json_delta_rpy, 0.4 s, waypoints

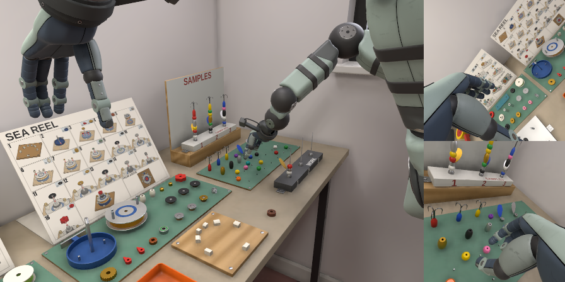R 603 -160 864, 36 21 -91, 51 -86 0, 15, tips 13 20 104, 13 58 105, 6 37 62, -8 34 56. L 435 504 1198, -1 0 -100, -100 0 1, 81, tips 13 10 103, 18 -89 104, 3 -89 105, -11 -90 102. Base. Camera 107 697 1294, 56 -75 -36, -81 -59 -3

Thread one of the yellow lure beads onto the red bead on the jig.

{"right": {"position": {"x": 26.3, "y": 6.5, "z": -53.5}, "rotation": {"roll": -0.2, "pitch": -0.6, "yaw": 0.0}, "grip": 0.17, "thumb": {"thumb_x": -0.1, "thumb_y": 0.1, "thumb_z": 0.0}, "index": {"index_x": -0.5, "index_y": 0.3, "index_z": 0.6}, "middle": {"middle_x": 0.0, "middle_y": -1.0, "middle_z": 0.6}, "ring": {"ring_x": 0.0, "ring_y": 0.0, "ring_z": -0.2}}, "left": {"position": {"x": 0.1, "y": -0.1, "z": -0.1}}, "base": {"forward": 0.1, "left": 0.1, "turn_left": 0.0}}
